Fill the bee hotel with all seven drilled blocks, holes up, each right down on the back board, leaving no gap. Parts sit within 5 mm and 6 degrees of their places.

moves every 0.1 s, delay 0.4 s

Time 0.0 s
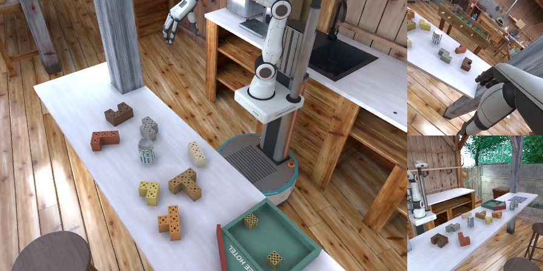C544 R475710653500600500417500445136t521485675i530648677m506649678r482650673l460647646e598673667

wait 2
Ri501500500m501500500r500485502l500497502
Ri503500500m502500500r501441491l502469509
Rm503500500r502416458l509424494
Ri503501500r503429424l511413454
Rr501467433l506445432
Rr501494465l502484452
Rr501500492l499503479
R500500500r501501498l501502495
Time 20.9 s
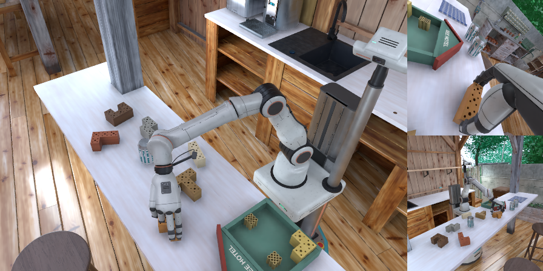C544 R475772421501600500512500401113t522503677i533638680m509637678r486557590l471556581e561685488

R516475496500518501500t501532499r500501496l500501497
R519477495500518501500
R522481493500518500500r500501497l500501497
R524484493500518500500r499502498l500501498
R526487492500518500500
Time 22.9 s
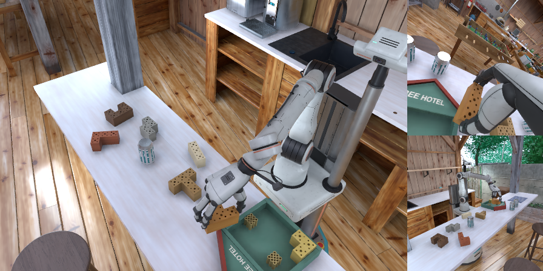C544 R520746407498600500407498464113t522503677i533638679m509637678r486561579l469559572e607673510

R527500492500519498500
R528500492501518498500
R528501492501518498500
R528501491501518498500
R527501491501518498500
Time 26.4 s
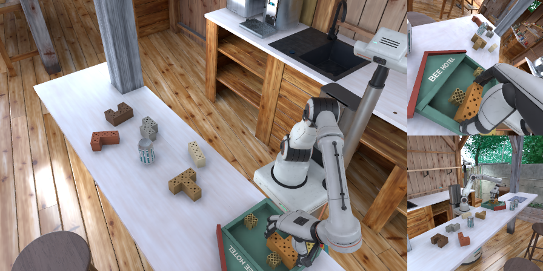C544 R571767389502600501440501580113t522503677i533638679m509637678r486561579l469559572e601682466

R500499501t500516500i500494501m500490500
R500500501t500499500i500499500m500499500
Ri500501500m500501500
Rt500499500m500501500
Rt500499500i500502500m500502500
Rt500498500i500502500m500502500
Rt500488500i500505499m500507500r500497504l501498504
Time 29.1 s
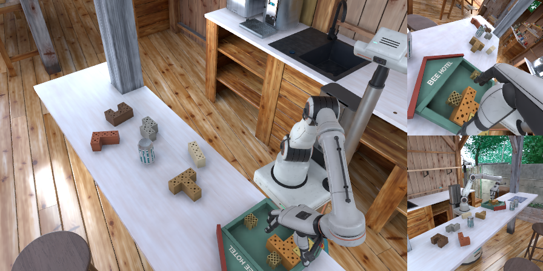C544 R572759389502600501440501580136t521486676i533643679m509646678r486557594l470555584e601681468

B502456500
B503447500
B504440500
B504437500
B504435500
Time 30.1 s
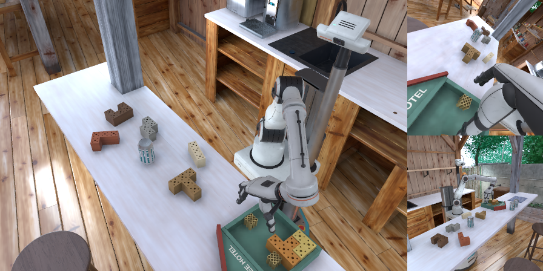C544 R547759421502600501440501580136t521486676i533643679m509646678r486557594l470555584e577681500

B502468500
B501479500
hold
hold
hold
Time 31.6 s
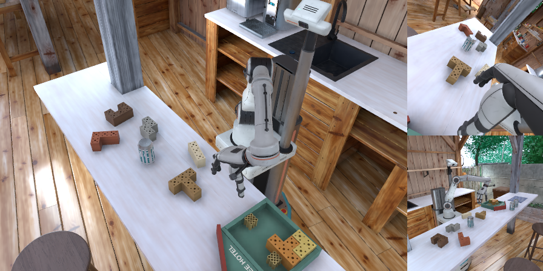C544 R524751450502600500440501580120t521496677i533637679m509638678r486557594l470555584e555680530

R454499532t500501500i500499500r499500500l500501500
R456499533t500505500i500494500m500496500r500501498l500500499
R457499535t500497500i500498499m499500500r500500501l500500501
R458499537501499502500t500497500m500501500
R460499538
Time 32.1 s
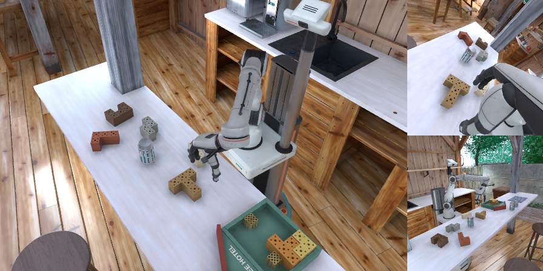C544 R501746462503600500439502579106t521505677i533633678m509631678r486557593l470555584e551677539

R462500540
R463500542500500502500
R465500543500499502500
R467499545
R468499546
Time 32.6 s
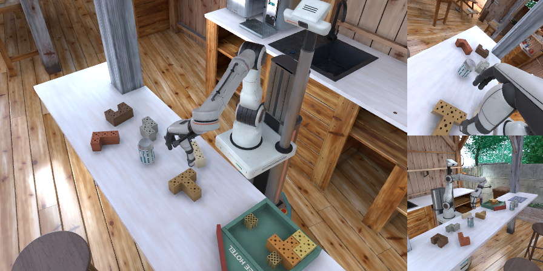C544 R478746480503600500437502578104t521504677i534629678m509630678r486557594l470555585e550675549

R471499547
R473499548501499502500
R475499549
R477500550
R479500551501500501500
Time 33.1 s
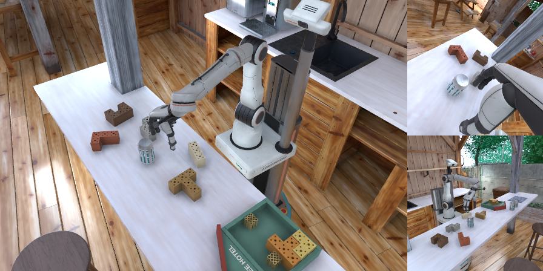C544 R459746503502600499436502577105t521504677i534629678m509630678r486557594l470555585e552674558

R481500552501499501500
R483502553
R485506552501500502500
R487515549501500502500
R490524543
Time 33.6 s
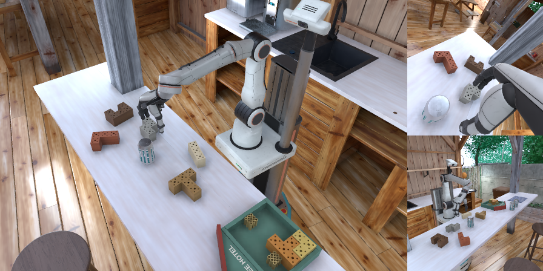C544 R445746529502600499435502576105t521503677i534630678m509630678r486557594l470555585e556673563

R494530529
R497529514501499502500
R500519505
R501507501501500501500
hold
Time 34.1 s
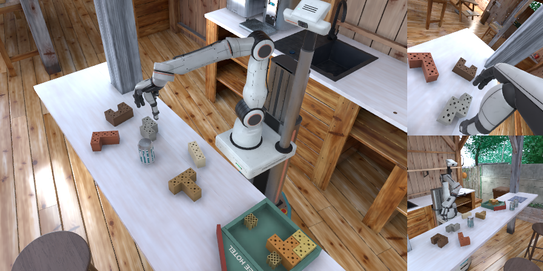C544 R436752555501600499434502575105t521503677i534630678m509630678r486557594l470555585e559673565

hold
hold
hold
R501500498
hold
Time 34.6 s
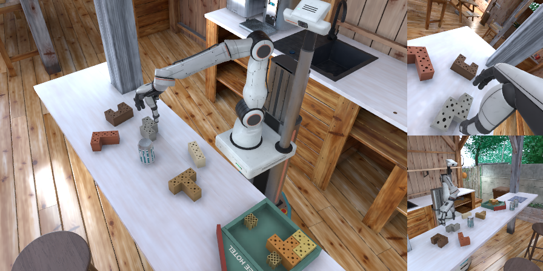C544 R436761559500600500434500575105t521503677i534630678m509630678r486557594l470555585e559673565

hold
hold
R500510500t500504500i500495500m500495500
R500521499
R501526499t500504500
R500523499t500505500i500496501m500498500r500500499l501500499
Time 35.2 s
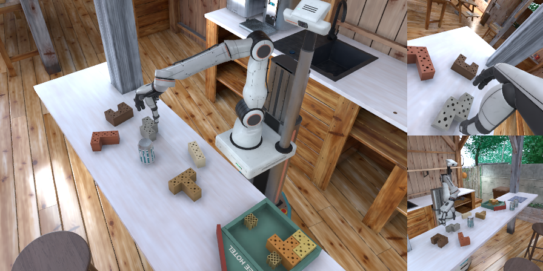C544 R436761559500600500434500575105t521503677i534630678m509630678r486557594l470555585e559673565

R500517500t500501500i500500501r500501500l501500500
R500511500
R501505501i500501500r500500501
hold
hold
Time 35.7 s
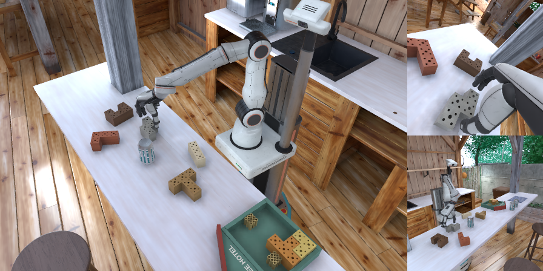C544 R436770558500600500434500575095t521508677i533624678m509625678r486557594l470555585e556673564

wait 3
R501500500t500505500i500496500m500494500
R501501500t500510500i500490500m500489500
Rt500511500i500489500m500488500
Rt500511500i500489500m500488500
Rt500502500i500495500m500502500
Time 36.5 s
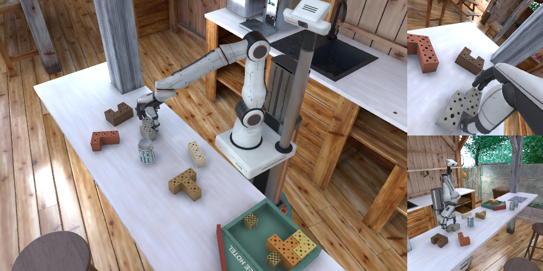C544 R436773558500600500434500575095t521508677i534624678m509624678r486557594l470555585e555673564

Rt500505499i500498499m500498499r500500499l500500499
R500498500t501519498i499494499m500493498r500500496l500500497
R501486500500499500500t502530495i499487498m499485497l501500496
R501472499500497500500t502532495i499484498m499484497r500500496l501501496
R502458495500494500500t502533494i499482497m499482496r500500496l501501496
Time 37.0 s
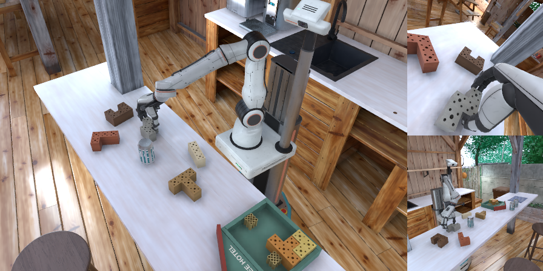C544 R436774558500600500434500575076t522516677i534613679m509614678r486557594l470555585e555673564

R504450490500491500500r500500496l501501496
R507448481500490500500t502533494i499482498r500501496l500501497
R510452473500490500500t502534494r499501496l500501497
R513459465500489500500
R515465460500489499500r499501496l500501497
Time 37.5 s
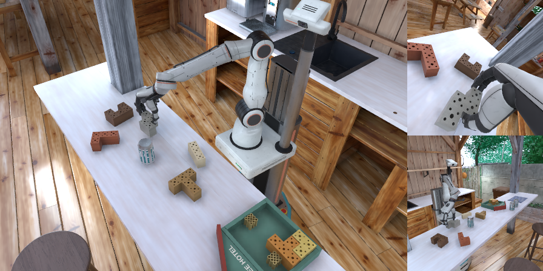C544 R436761557500600500429500571073t522519676i534613678m509613677r486557588l470556579e559673565

R517472456500490499500
R519478453499490499500l500501497
R521483451499489499500r500502498l500501498
R522487451499489499500
R524491450499490499500
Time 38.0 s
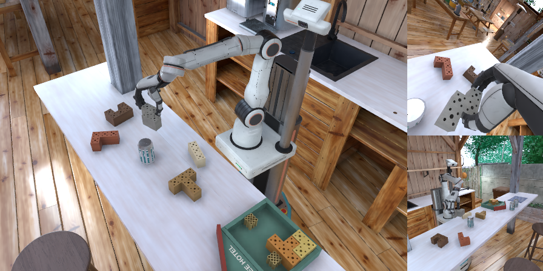C544 R443738540499600501417499556073t522519677i534613678m509613677r486558582l469558574e567674568

R525494450498490499500i498483498r499502499
R526496451498489499500
R528498452499489499500
R529500452499489499500
R530500452498489499500
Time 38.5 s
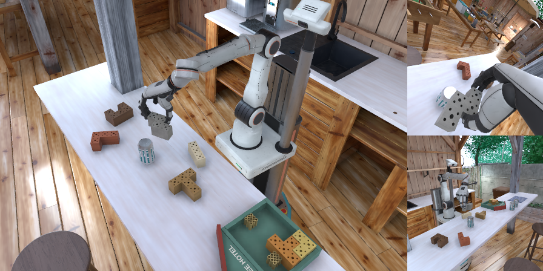C544 R455730514499600502408498539073t522519677i534613678m509613677r486560580l469559572e567674571

R531500453498490499500
R532501455499490499500
R533501455499489498500
R534500456499489498500
R535500457499489499500
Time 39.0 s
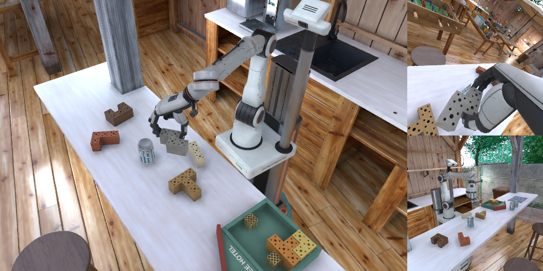C544 R470730488499600501402498520073t522519677i533613678m509613677r485561579l469559572e563674571

R536500458498489499500
R537500459498489499500
R538500460499489499500
R539500461499489499500
R540500462499490499500
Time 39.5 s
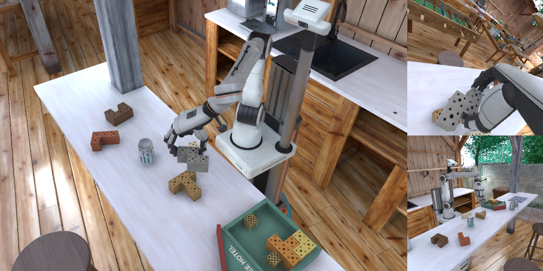C544 R489730464499600502400499501073t522519677i533613678m509613677r485561579l469559572e559673566

R541500463499490499500
R543501463499489499500
R543500465498489499500t501534494
R543500467498489498500
R544500468499489498500
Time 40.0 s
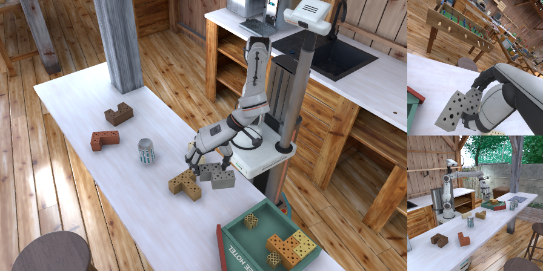C544 R510730443498600502402499482073t522519677i533613678m509613677r485561579l469559572e557673557

R545500468499490499500
R546502468499490499500
R546505470499490499500
R546512472499489499500
R543520475499489499500
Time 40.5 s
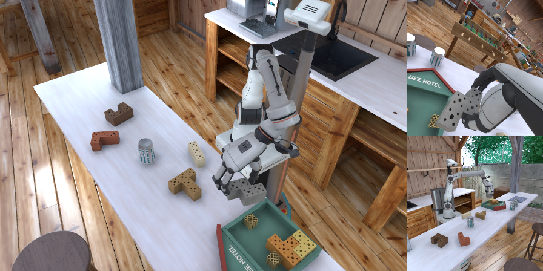C544 R534730425499600501407499463073t521519677i533613678m509613677r485561579l469559572e559675546

R533533481499490499500
R523541487499491499500
R512540494499494499500
R504532499498497499500
R500518501
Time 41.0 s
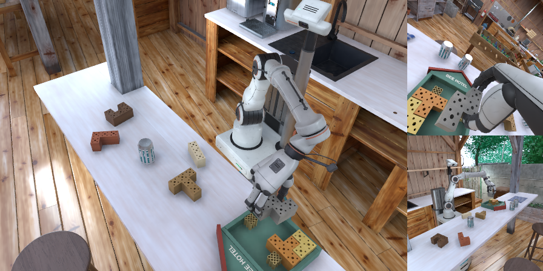C544 R558737410498600501416499445073t521519677i533613678m509613677r485561579l469559572e564679534

hold
R499499501500500499500
hold
hold
hold
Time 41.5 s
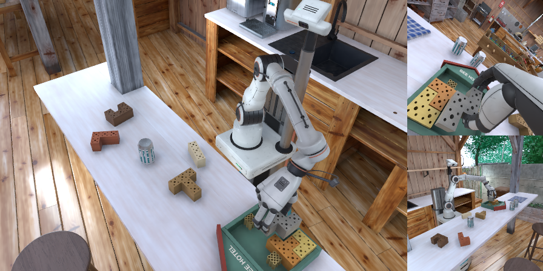C544 R562753407498600500421499439073t521519677i533613678m509613677r485561579l469559572e565679533

hold
R500499502
R499499503
hold
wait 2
R500501502498500498500
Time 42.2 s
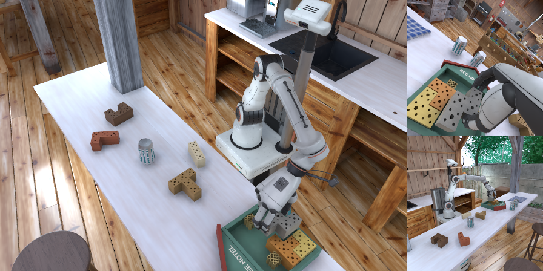C544 R562753407499600501421500439073t521519677i533613678m509613677r485561579l469559572e565679533

R501505504497500496500
R501506504
R501506502499500499500
R501507501
R500508501
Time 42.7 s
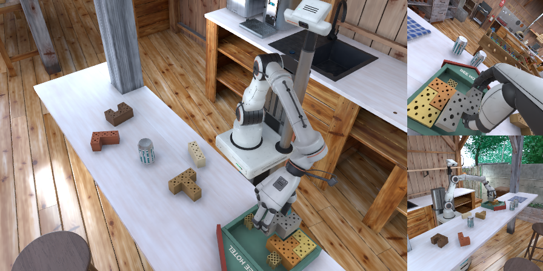C544 R562754408501600499421500439073t521519677i533613678m509613677r485561579l469559572e564679534

R499509500
R499510500
R500510500
R500510501
R500513501
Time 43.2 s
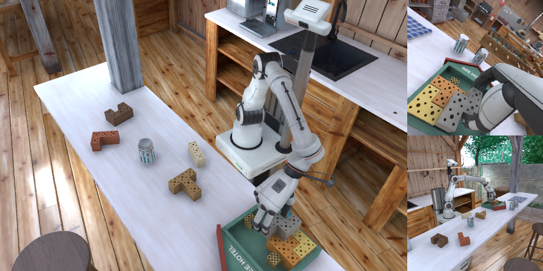C544 R563758408503600498421501439073t521519677i533613678m509613677r485561579l469559572e564678535

R500516501
R500516502
R500512502
R500506502
hold
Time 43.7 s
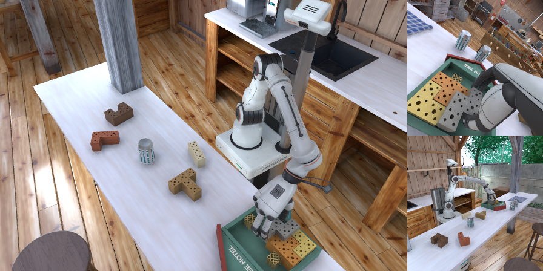C544 R563765408503600498421501439073t521519677i533613678m509613677r485561579l469559572e564679533

hold
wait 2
R500500501t502526497i499487499m500487498
R500502501t500509500i500496500m500496500
Rt500499500i500501500m500501500
Rt500499500m500501500
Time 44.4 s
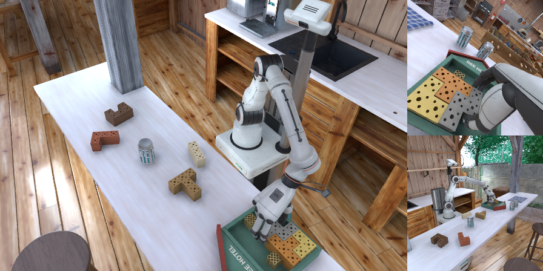C544 R563770408503600498421501439073t521519677i533613678m509613677r485561579l469559572e565679532

Rt500499500i500502500m500502500
Rt500498500i500502500m500502500
Rt500495500i500506500m500506500r500499502l500499502
Rt500491500i500510500m500510500
Rt500493500i500508500m500508500r500497508l501497507
Rr500498505l501499504
R499497501t501504500i500498500m500496500r500498511l502498510
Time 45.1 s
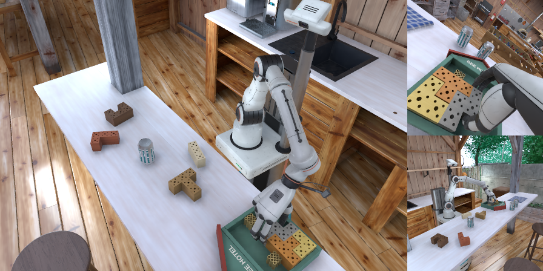C544 R563771408503600498421501439079t521515677i533616678m509616678r485561579l469559572e565679532

R499486501t501510500i500491500m500490500
R498472502500501500500t501512500i500489500m500488500
R493459506500502500500t500511500i500489500m500490500
R486454510500503500500t500503500i500496500m500495500
R476457516500503500500t500502500i500496500m500497500
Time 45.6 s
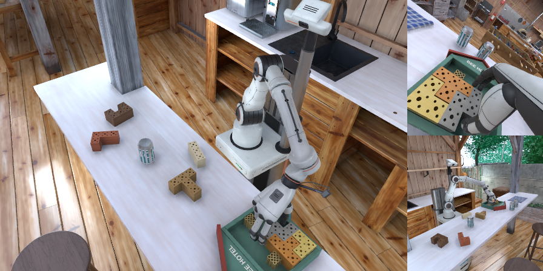C544 R563770408503600498421501439092t521510677i533623678m509622678r486557590l470556582e565679532

R467465522501503500500t500498500i500499500m500499500
R461475527501504500500t500505499i500496499m500497499r500500499l500500499
R458484529501504501500t500502500i500499500m501500500r501500500l500499500
R456491530501504501500t500504500i500498500m500498500l500500499
R454494530500504501500t499500500i500501500m500501500r500500501l501500500
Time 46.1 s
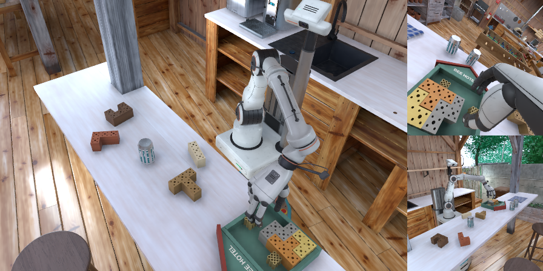C544 R555749413503600497418501443069t522521677i533611678m509610678r486557594l470556585e562677539

R454497530500504501500m500501500
R455499530501503501500t500499500
R455500530501503501500
R454499531501504501500
R455499531500504501500
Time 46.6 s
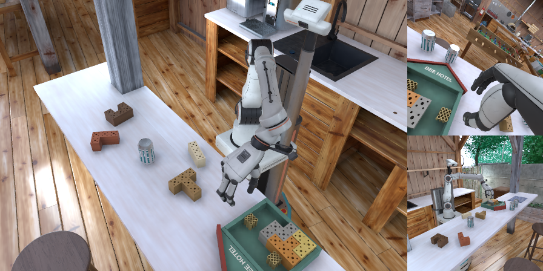C544 R532742428502600497414501448064t521524677i533609678m509609678r486557594l470555584e558674553

R455499530500504501500
R455500531501504501500
R455500531501504501500
R455499531500504502500
R455499530501504502500
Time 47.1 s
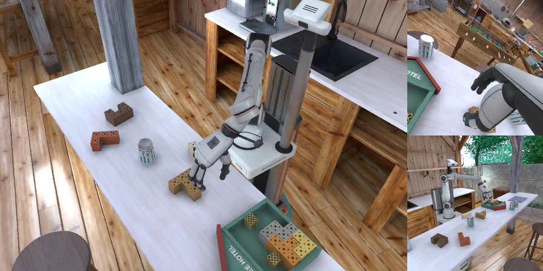C544 R507742443502600498411501454065t521523677i533610678m509610678r486557594l470555584e558673564

R455499530501504501500
R454499530500504501500
R454499531500504501500
R455499531501504501500
R456499530501504502500
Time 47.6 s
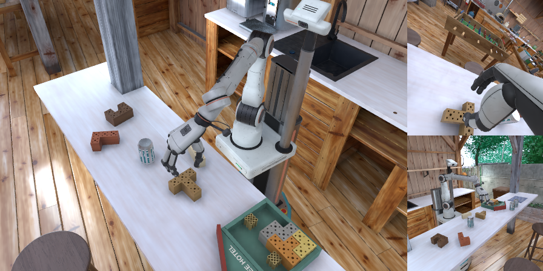C544 R483742459502600498408501460066t521523677i533610678m509610678r486557594l470555584e560673569

R455500530501504502500
R454500530500504501500
R454500530500504501500
R455499530501504502500
R455499530501504502500
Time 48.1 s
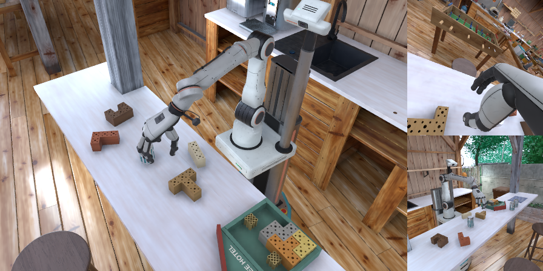C544 R458742475502600499406501466066t521523677i533610678m509610678r486557594l470555584e560673566

R455499530500504501500
R455500530501504501500
R456499530501503501500
R455499530500503502500
R455499530500504502500
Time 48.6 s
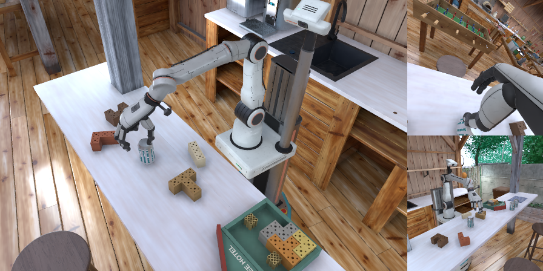C544 R433742490501600499404501473066t521523677i533610678m509610678r486557594l470555584e552673560

R456500529501504501500
R456500529501504501500
R456501529500504502500
R457505529500504502500
R458511528500504501500
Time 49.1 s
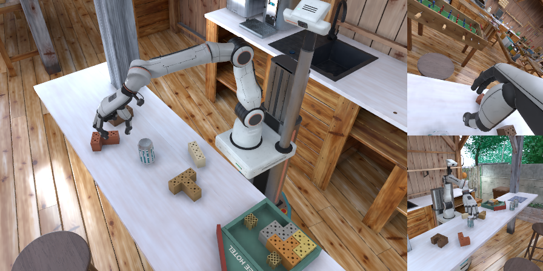C544 R408742506501600499402501479066t521523677i533610678m509610678r486557594l470555584e538676556

R463521525500504501500
R468530521501504502500
R480533513501503502500
R491530505500502501500
R499518500
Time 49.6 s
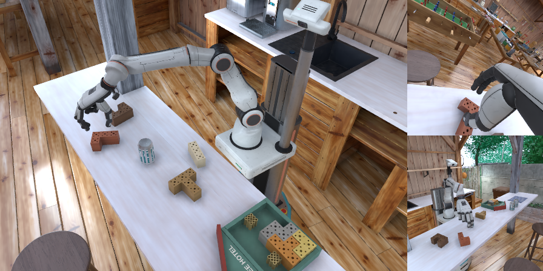C544 R385746521501600499401501485066t521523677i533610678m509610678r486557594l470555584e519683555

hold
hold
hold
hold
hold
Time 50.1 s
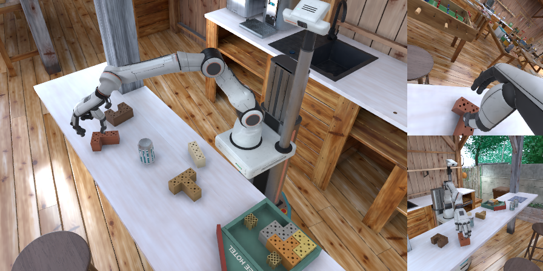C544 R377760526501600499401501489066t521523677i533610678m509610678r486557594l470555584e510688555

hold
R502499499
hold
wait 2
R502509501500501501500t500505500i500496500m500495500
R503520500
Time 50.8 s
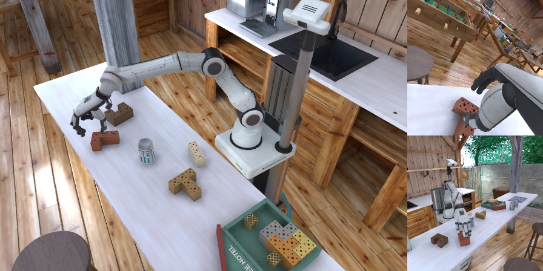C544 R377760526501600500401500489066t521523677i533610678m509610678r486557594l470555584e511687555

R503525500i500495500
R502523500t500506500r500500499l500500499
R501517501t500501500r500500499l500500501
R501511500t500504500i500498500m500497500l500500499
R501504500t500498500i501500500m500500501r500500501l500500501
